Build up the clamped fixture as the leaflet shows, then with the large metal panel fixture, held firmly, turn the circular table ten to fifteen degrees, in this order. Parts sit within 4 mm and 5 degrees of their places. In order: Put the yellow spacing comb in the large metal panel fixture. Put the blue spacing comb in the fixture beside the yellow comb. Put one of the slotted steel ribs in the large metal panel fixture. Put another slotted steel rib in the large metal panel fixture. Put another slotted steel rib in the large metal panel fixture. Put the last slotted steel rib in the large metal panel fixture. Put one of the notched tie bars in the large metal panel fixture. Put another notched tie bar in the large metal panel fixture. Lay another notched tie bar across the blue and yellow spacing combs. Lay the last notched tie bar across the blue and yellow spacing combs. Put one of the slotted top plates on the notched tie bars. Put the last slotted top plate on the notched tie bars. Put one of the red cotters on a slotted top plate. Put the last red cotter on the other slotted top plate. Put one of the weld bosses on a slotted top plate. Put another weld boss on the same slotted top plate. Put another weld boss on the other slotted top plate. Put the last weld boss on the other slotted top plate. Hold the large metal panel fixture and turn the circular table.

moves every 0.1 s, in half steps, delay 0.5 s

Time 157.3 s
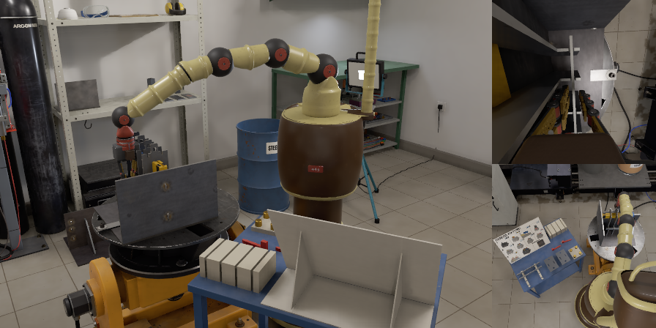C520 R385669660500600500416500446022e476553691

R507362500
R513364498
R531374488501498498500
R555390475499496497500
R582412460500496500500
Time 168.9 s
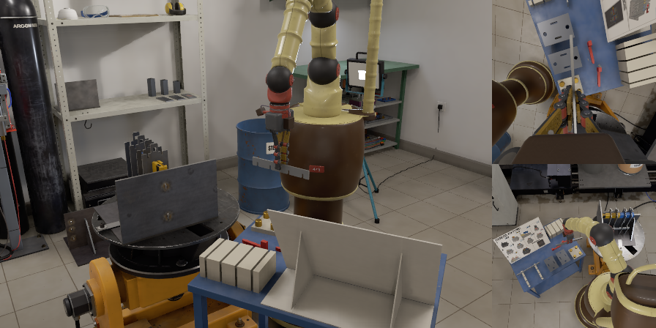C520 R522627609502600500434501425004e554482676

R380474561501510503500
R380478564502510501500
R380482564502512501500
R380488564502512504500
R382490565502510504500
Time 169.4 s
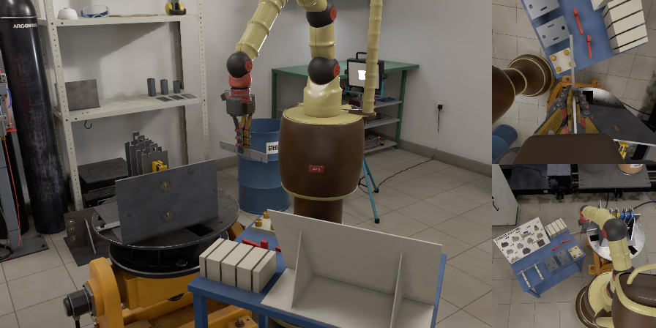C520 R491618625503600501427502431004e542480685

R381490566501510503500
R382494569501508503500
R383498570501506503500
R384500568501506503500
R391502565
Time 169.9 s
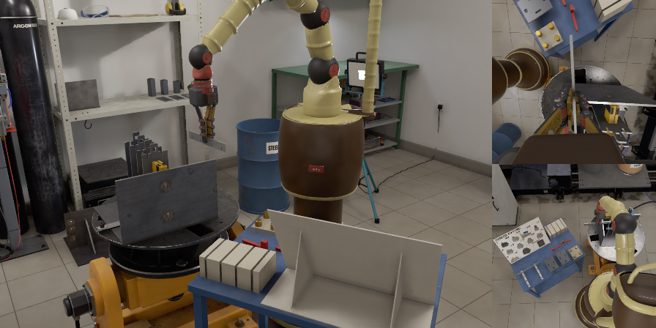C520 R460614642503600501421503439004e528483691

R399502560
R413504553501502503500
R430506542
R454512531
R473516519
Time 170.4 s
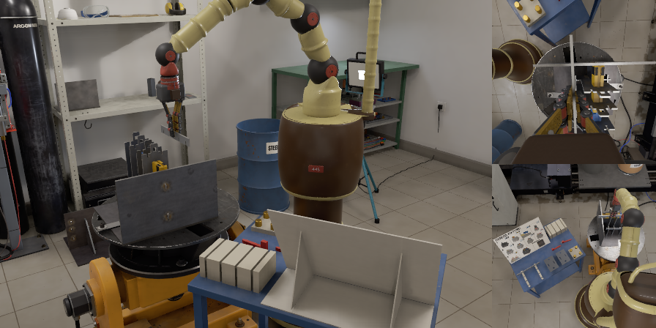C520 R429614660503600501417502445004e511492696

R488518509
R496514502
R502506501
hold
R503494502
